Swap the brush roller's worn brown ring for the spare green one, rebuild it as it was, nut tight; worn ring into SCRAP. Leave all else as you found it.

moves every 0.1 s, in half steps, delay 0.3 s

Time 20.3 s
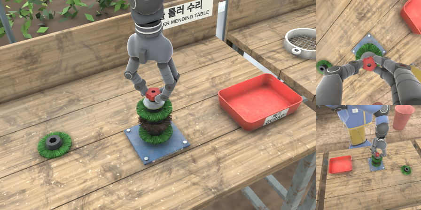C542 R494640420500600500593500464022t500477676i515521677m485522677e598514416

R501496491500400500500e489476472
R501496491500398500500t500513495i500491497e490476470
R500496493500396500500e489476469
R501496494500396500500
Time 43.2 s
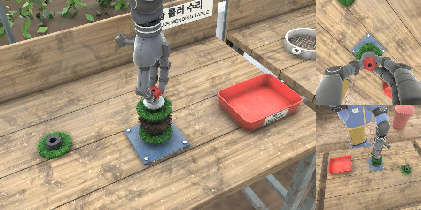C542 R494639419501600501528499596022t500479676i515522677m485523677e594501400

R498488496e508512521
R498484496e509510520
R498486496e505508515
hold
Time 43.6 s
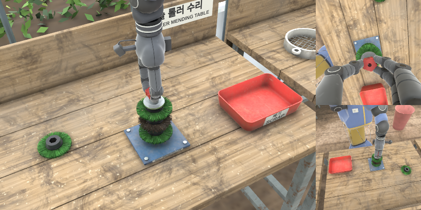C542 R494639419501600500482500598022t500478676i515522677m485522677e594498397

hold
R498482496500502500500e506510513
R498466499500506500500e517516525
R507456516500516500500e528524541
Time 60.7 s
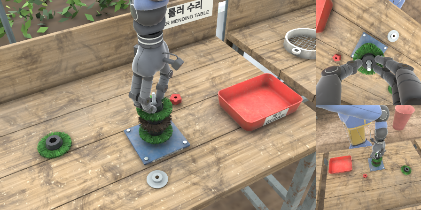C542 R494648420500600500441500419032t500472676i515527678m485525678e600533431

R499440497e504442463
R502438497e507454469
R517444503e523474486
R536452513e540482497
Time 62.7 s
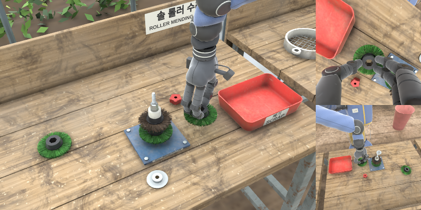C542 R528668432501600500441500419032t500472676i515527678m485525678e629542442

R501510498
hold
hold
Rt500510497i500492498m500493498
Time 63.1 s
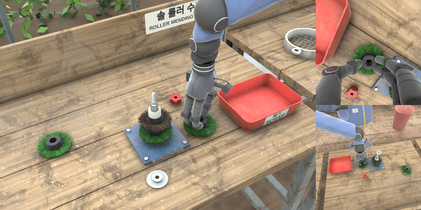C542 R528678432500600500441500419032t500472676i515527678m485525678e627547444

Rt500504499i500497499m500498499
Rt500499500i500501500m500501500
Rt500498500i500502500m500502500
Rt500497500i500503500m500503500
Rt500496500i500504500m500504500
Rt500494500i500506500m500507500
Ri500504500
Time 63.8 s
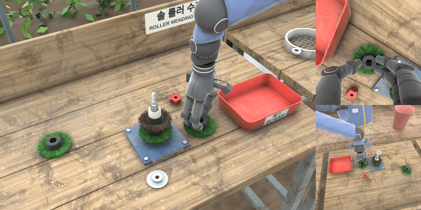C542 R528678432500600500441500419036t500470677i515529678m485527678e627548444

Rt500497500
hold
hold
hold
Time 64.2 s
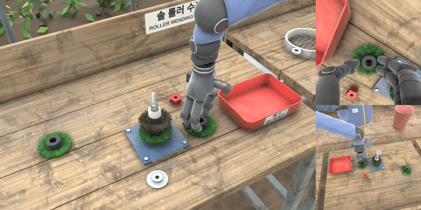C542 R528678432500600500441500419047t500464677i515534678m485533678e627548444

R499494497
R499482497
R500466496503498502500
R500444496509498508500
R501426494515500514500e548466487
R500416493521500520500e557462484
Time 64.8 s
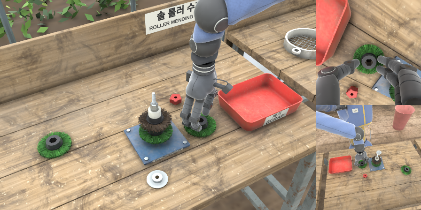C542 R528677432500600500441500419048t500464677i515535678m485534678e627547444

R498416492523500524500e560468483
R492414490525500525500e554470482
R485410490523500524500e543470480
R473408486515500517500e523468479
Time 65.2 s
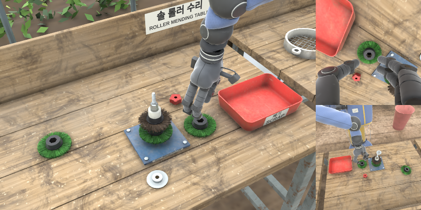C542 R528665432492599508442502419048t500464677i515535678m485534678e637539441

R464410482508500510500e501466479
R453424480501500506500e481468481
R443436478e468472483
R433456475498498503500e454480488
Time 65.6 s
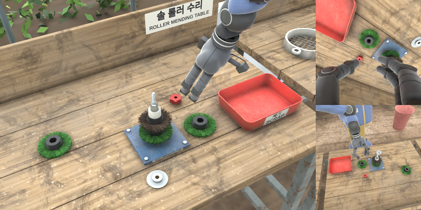C542 R524643430474593526441506419048t500464677i515535678m485534678e645531436

R424470471497498505500e444488491
R422490470496500502500e432496495
R426508471494500499500e426506498
R444526480489498491500e429514501
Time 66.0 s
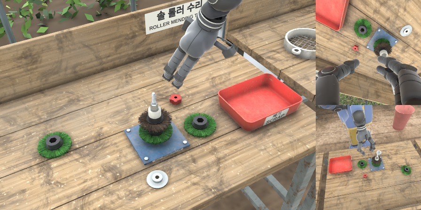C542 R512629426471592526441504419048t500464677i515535678m485534678e638524431

R466542491485498483500e431520504
R483550497482500477500e435526506
R494552499482500477500e437528506
R497552498483500478500e441528503
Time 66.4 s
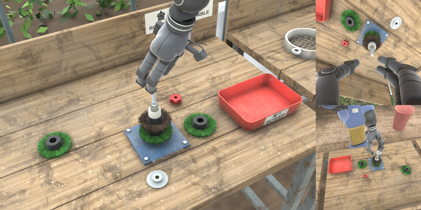C542 R497630421472593522441501419048t500464677i515535678m485534678e621523429

R499550497485500479500
R498550499487500483500
R498548499491500488500
R499538497
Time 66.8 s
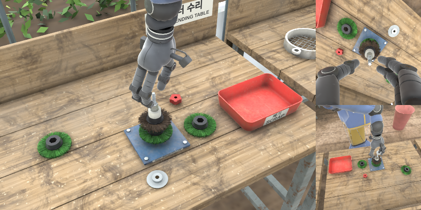C542 R494643421490599507442500419048t500464677i515535678m485534678e607528430

R499524497
R502510497
hold
hold
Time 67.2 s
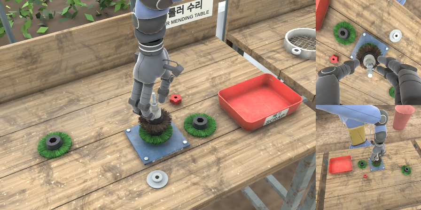C542 R494654421500600500442500419048t500464677i515535678m485534678e599534431

hold
Rt500508500i500492500m500492500
Rt500512500i500488500m500488500
Rt500512500i500488500
Rt500512500i500488500m500488500
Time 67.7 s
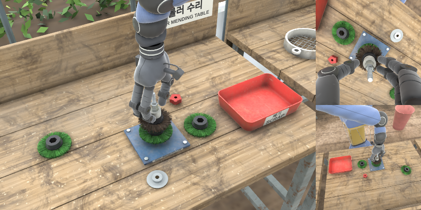C542 R494655421500600500442500419048t500464677i515535678m485534678e599535432

Rt500502500i500500499m500501500
R499498497t500504498i500497499m500498499
Rt500509496i500493497m500494497
Rt500512495i500490497m500490497
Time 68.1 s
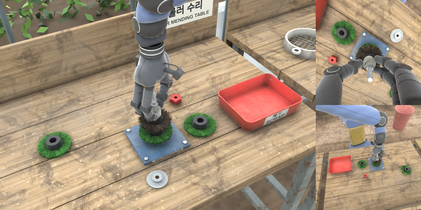C542 R494655421500600500442500419026t500475677i515524678m485523678e599535432

Rm500491497
Rt500512496i500489497m500490497
hold
hold
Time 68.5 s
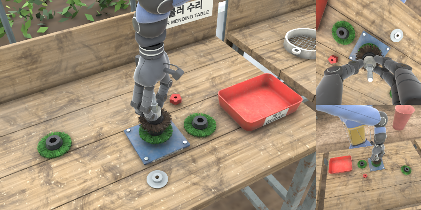C542 R494655421500600500442500419025t500477676i515524678m485523678e599535432

R499482497
R499464497e502482489
R500450496e504474486
R500444496e504476486
R499442497e504476486
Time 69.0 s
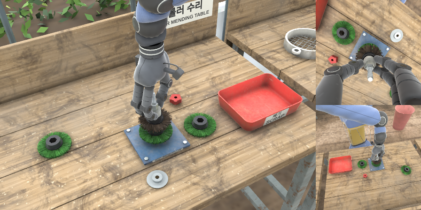C542 R494654421500600500442500419024t500477676i515523678m485522678e599535431

R499442497
R499440497
R496442491
R484448473
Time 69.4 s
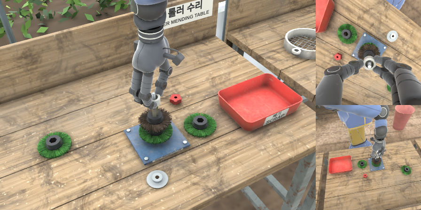C542 R494643421500600500442500419024t500477676i515523678m485522678e601528428

R469460455e466480472
R454478438e448486470
R445494426e437498473
R445514426e434512480
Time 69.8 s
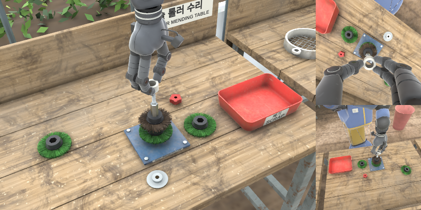C542 R493631418499600500442500419024t500477676i515523678m485522677e601523424

R451532432e437522487
R457548440e442530495
R465564447e443540500
R470580458e448550508
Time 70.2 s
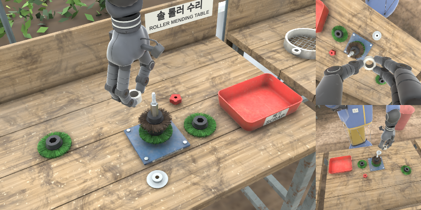C542 R481630404500600500442501419024t500477676i515523678m485522677e589521418

R475592465e452556513
R483598475e458562518
R490598482e462564519
R495592490e469560519
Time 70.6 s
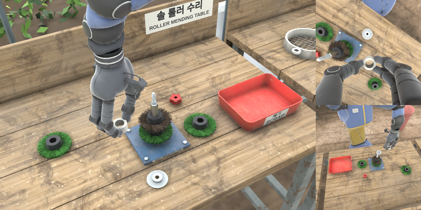C542 R473644393500600500442501419024t500477676i515523678m485522677e576528416

R497582493e476554516
R499566494e480546513
R500554496e484540511
R499540497
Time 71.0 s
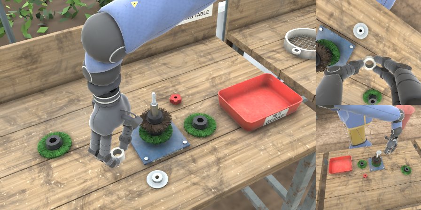C542 R470666389500600500442500419024t500477676i515523678m485522677e568541420

R501526498
R501510498
hold
hold
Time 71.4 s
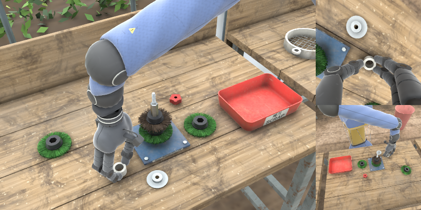C542 R470679389500600500442500419024t500477676i515523678m485522677e564548422

Rt500506498i500494498m500495499
Rt500499500i500499500m500499500
Rt500498500i500502500m500502500
Rt500498500i500503500m500503500
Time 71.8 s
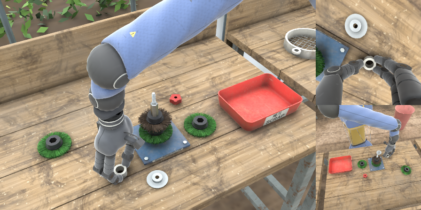C542 R470681389500600500442500419024t500477676i515523678m485522677e564550422

R499498497t500497500i500504500m500504500
Rt500492500i500508500m500509500
Rt500490500i500510500m500511500
Ri500508500m500509500
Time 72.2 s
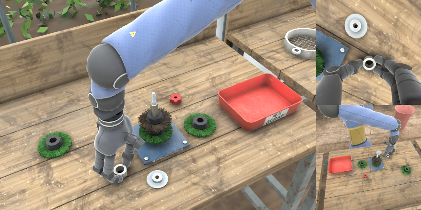C542 R470681389500600500442500419027t500475676i515525678m485523678e564550422

Rt500495500i500504500
hold
hold
R499496497
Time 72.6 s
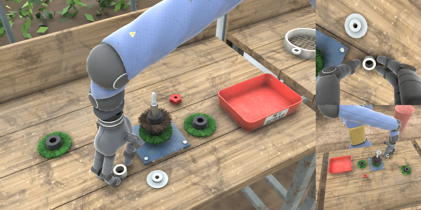C542 R470681389500600500442500419047t500465676i515534678m485534678e564550422

R499488497
R499474497
R502456497503500507500
R504436498507500516500e542462508
R507422500511500524500e561452512
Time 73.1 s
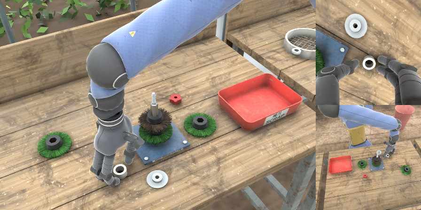C542 R470680389500600500442500419050t500463676i515535678m485536678e564549422

R507418500514500530500e570456516
R509420501515500533500e575462519
R511420505515500533500e577464517
R514414511512500526500e575464512
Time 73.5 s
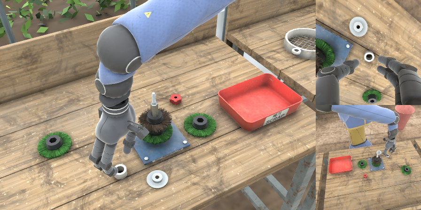C542 R470667389489599505442498418050t500463676i515535678m485536678e573541423

R521408520508500517500e572462505
R524408529506500509500e569464503
R531418538504500500500e563470501
R537436547504502498500e560478502
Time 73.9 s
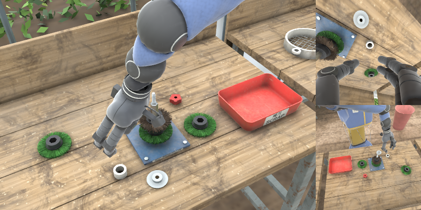C542 R472649391466593515443493418050t500463676i515535678m485536678e590531426

R543452553505502496500e561486508
R549466561505502496500e563494513
R552482568505502496500e563502516
R550500564503502495500e552512518
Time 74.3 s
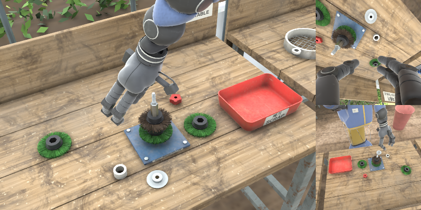C542 R479632400463591519443494418050t500463676i515535678m485536678e605523426

R543520555503502492500e533520518
R528536539497500486500e505520515
R511548516491500480500
R498552503486500477500
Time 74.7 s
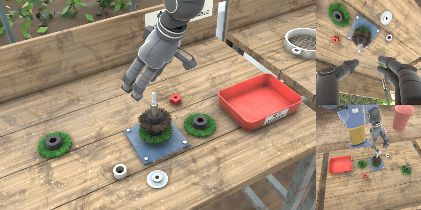C542 R490628415466592522442498419050t500463676i515535678m485536678e619523429

R496554500483500475500
R497554501483502475500
R498552499484502476500e436526500
R497552498487500480500e442524499
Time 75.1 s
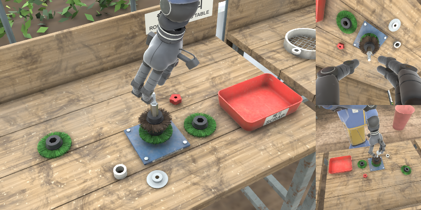C542 R494638420478596515442500418050t500463676i515535678m485536678e615528431

R498550496491500485500
R499542497494500491500
R501532498498500496500
R501518498
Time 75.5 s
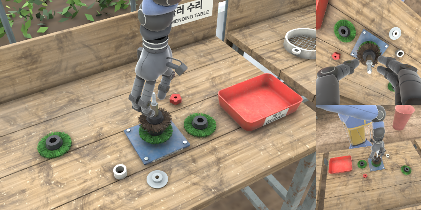C542 R494651420496600503442500419050t500463676i515535678m485536678e602533431

hold
hold
R499498497
hold
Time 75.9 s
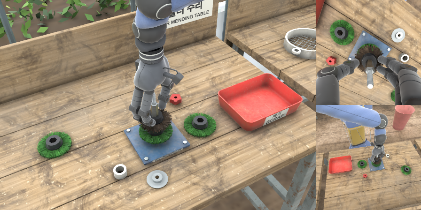C542 R494659421500600500442500419050t500463676i515535678m485536678e597537433

hold
Rt500504500i500496500m500496500
Rt500512500i500488500m500488500
Ri500488500
Rt500512500i500488500m500488500
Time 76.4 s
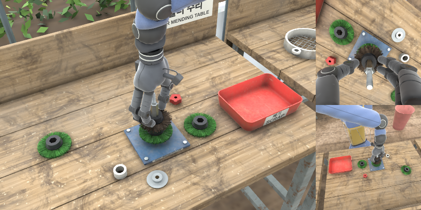C542 R494659420500600500442500419050t500463676i515535678m485536678e597538433

Rt500499500i500500499m500488500
Rt500506498i500495498m500498499
Rt500511496i500491497m500495498
Rt500517494i500488496m500493496
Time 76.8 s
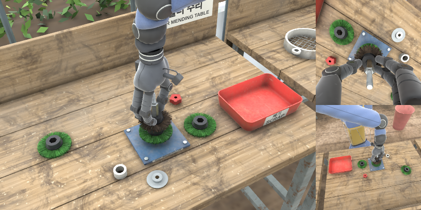C542 R494659420500600500442500419033t500471677i515528679m485526678e597538433

Rt500511497i500491498m500495498
Rt500510497
hold
Rm500494498
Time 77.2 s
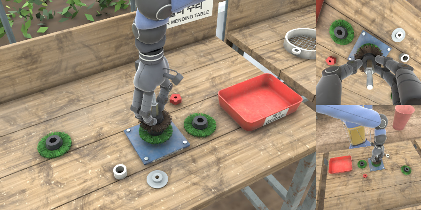C542 R494659420500600500442500419032t500472677i515528678m485525678e597538433

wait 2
R500482496t500511497
R500466496
R500450496i500490497
R500442496m500493498e508472486
R500438496t500512496i500489497e508470484
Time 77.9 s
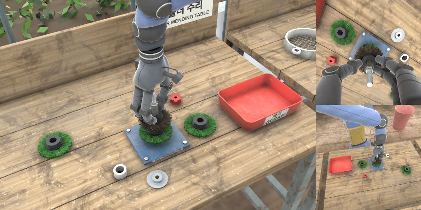C542 R494657420500600500442500419032t500472677i515528678m485525678e598537432

R500440496e507474485
R499440497t500514495i500488496m500491497e507476485
R499440497e507476485
R502440497500500500500i500488497e510474485
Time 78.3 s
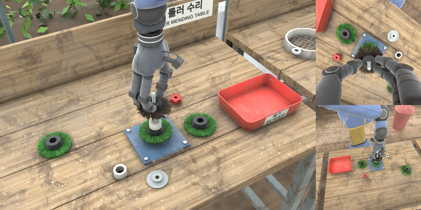C542 R494645420500600500442500419032t500472677i515528678m485525678e600531430

R507440500502500504500
R527444505510502511500
R551456513514504518500
R570474520518504523500
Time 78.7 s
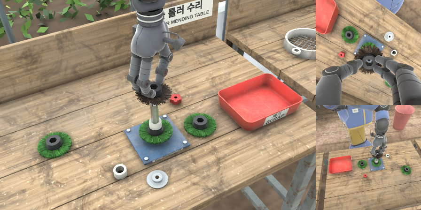C542 R494632420499600500442500419032t500472676i515528678m485525678e603524426

R578490523522504525500e626510524
R582502523523506524500e627516520
R586508525522508521500e622526520
R591522528516510512500e608534520
